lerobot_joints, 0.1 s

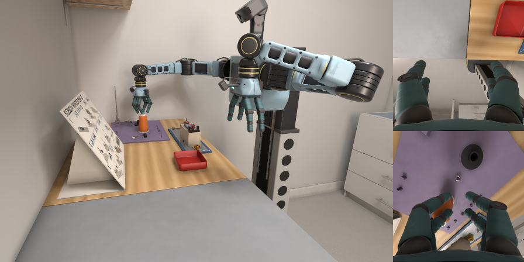R joints 91 61 -94 82 -87 88 -14, 520 -374 113, -2 2 -100, -82 -58 0, 24, tips 18 -20 131, 19 20 131, -19 20 131, -19 -20 131. L joints 97 103 -74 138 -75 106 -54, 286 360 219, 0 0 -100, 0 -100 0, 112, tips 19 66 131, 19 -66 131, -19 -66 131, -19 66 131. Torso joints 679. Base. Camera 658 1001 406, -30 -91 -29, -95 31 2
{"right_j1.pos": 91.4, "right_j2.pos": 60.6, "right_j3.pos": -94.2, "right_j4.pos": 81.6, "right_j5.pos": -87.4, "right_j6.pos": 87.7, "right_j7.pos": -14.5, "right_grip.pos": 21, "right_thumb_x.pos": 18.4, "right_thumb_y.pos": -19.7, "right_thumb_z.pos": 131.2, "right_index_x.pos": 18.6, "right_index_y.pos": 20.3, "right_index_z.pos": 131.1, "right_middle_x.pos": -18.6, "right_middle_y.pos": 20.1, "right_middle_z.pos": 131.1, "right_ring_x.pos": -18.6, "right_ring_y.pos": -19.9, "right_ring_z.pos": 130.8, "left_j1.pos": 96.6, "left_j2.pos": 103.4, "left_j3.pos": -74.5, "left_j4.pos": 137.7, "left_j5.pos": -74.5, "left_j6.pos": 105.7, "left_j7.pos": -53.8, "left_grip.pos": 100, "left_thumb_x.pos": 18.6, "left_thumb_y.pos": 66.1, "left_thumb_z.pos": 131.0, "left_index_x.pos": 18.6, "left_index_y.pos": -66.1, "left_index_z.pos": 131.0, "left_middle_x.pos": -18.6, "left_middle_y.pos": -66.1, "left_middle_z.pos": 131.0, "left_ring_x.pos": -18.6, "left_ring_y.pos": 66.1, "left_ring_z.pos": 131.0, "t1.pos": 679.2, "forward.pos": 0.0, "left.pos": 0.0, "turn_left.pos": 0.0}

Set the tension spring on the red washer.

{"right_j1.pos": 88.0, "right_j2.pos": 59.7, "right_j3.pos": -97.8, "right_j4.pos": 79.5, "right_j5.pos": -89.4, "right_j6.pos": 80.1, "right_j7.pos": -11.2, "right_grip.pos": 22, "right_thumb_x.pos": 18.4, "right_thumb_y.pos": -19.7, "right_thumb_z.pos": 130.8, "right_index_x.pos": 18.6, "right_index_y.pos": 20.5, "right_index_z.pos": 131.3, "right_middle_x.pos": -18.6, "right_middle_y.pos": 20.3, "right_middle_z.pos": 131.2, "right_ring_x.pos": -18.6, "right_ring_y.pos": -20.2, "right_ring_z.pos": 130.9, "left_j1.pos": 96.6, "left_j2.pos": 103.5, "left_j3.pos": -74.5, "left_j4.pos": 137.7, "left_j5.pos": -74.5, "left_j6.pos": 105.7, "left_j7.pos": -53.8, "left_grip.pos": 100, "left_thumb_x.pos": 18.6, "left_thumb_y.pos": 66.1, "left_thumb_z.pos": 131.0, "left_index_x.pos": 18.6, "left_index_y.pos": -66.1, "left_index_z.pos": 131.0, "left_middle_x.pos": -18.6, "left_middle_y.pos": -66.1, "left_middle_z.pos": 131.0, "left_ring_x.pos": -18.6, "left_ring_y.pos": 66.2, "left_ring_z.pos": 131.0, "t1.pos": 679.3, "forward.pos": 0.0, "left.pos": 0.0, "turn_left.pos": 0.0}
